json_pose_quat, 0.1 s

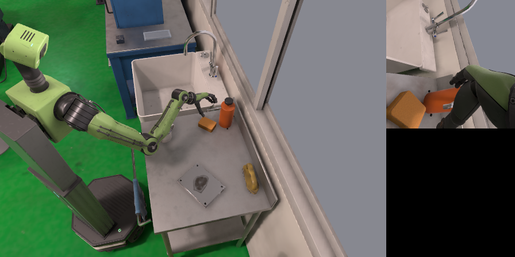R 615 -427 1010, 13 -53 -84, 99 1 14, 89, tips 14 -5 124, 22 99 126, 4 99 125, -13 99 122. Camera -247 -879 2120, 50 32 -80, 54 -84 1
{"arm": {"position": [0.615, -0.427, 1.010], "rotation": [0.246, 0.690, 0.665, -0.147], "gripper": 0.089, "thumb": [0.014, -0.005, 0.124], "index": [0.022, 0.099, 0.126], "middle": [0.004, 0.099, 0.125], "ring": [-0.013, 0.099, 0.122]}}

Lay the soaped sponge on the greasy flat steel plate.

{"arm": {"position": [0.609, -0.413, 0.970], "rotation": [0.232, 0.667, 0.689, -0.162], "gripper": 0.088, "thumb": [0.015, -0.004, 0.125], "index": [0.021, 0.098, 0.125], "middle": [0.004, 0.098, 0.125], "ring": [-0.013, 0.098, 0.121]}}
